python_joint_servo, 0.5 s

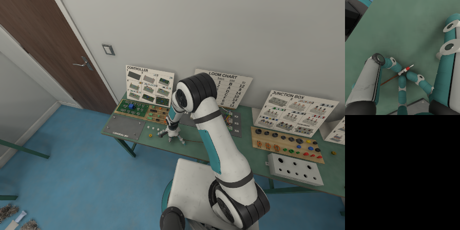R joints -42 52 111 -1 16 49, 401 305 852, 0 0 -100, 99 -10 0, 18, tips 0 -17 133, 113 -36 129, 10 14 133, -10 13 132, -110 -35 132. Torso joints 827. Base. Camera 11 207 1760, 53 14 -83, 25 -97 0
arm.servo_j([-0.731, 0.907, 1.944, -0.016, 0.288, 0.851])
arm.gripper.move(0.018)
arm.move_thumb(0.000, -0.017, 0.133)
arm.move_index(0.113, -0.036, 0.129)
arm.move_middle(0.010, 0.014, 0.133)
arm.move_ring(-0.010, 0.013, 0.132)
arm.move_little(-0.110, -0.035, 0.132)
torso.move(0.827)
base.move(0.000, 0.000, 0.000)

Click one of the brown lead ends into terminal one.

arm.servo_j([-0.730, 0.917, 1.939, -0.015, 0.280, 0.849])
arm.gripper.move(0.011)
arm.move_thumb(0.000, -0.013, 0.132)
arm.move_middle(0.008, 0.010, 0.132)
arm.move_ring(-0.008, 0.011, 0.132)
arm.move_little(-0.113, -0.036, 0.129)
